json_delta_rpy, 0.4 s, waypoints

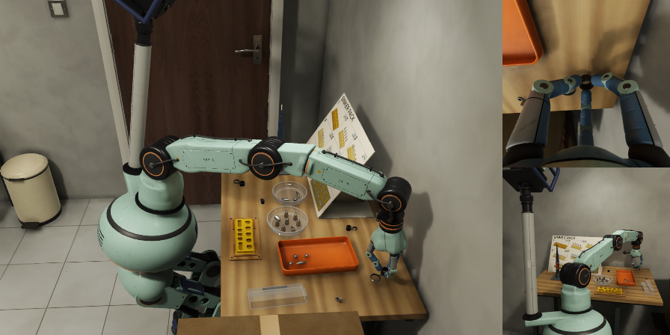R 460 -537 45, 5 -7 -100, 67 -73 9, 18, tips 0 -16 146, 15 9 146, -16 9 146. Base. Camera -214 -1216 987, 30 77 -56, 93 -36 0

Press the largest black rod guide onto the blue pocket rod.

{"arm": {"position": {"x": -0.6, "y": 1.3, "z": 14.0}, "rotation": {"roll": 0.1, "pitch": 0.1, "yaw": 0.0}, "grip": 0.03, "thumb": {"thumb_x": 0.0, "thumb_y": 7.2, "thumb_z": -3.1}, "index": {"index_x": -8.3, "index_y": -4.7, "index_z": -4.0}, "middle": {"middle_x": 9.9, "middle_y": -5.4, "middle_z": -4.3}}, "base": {"forward": -0.1, "left": 0.0, "turn_left": 0.0}}
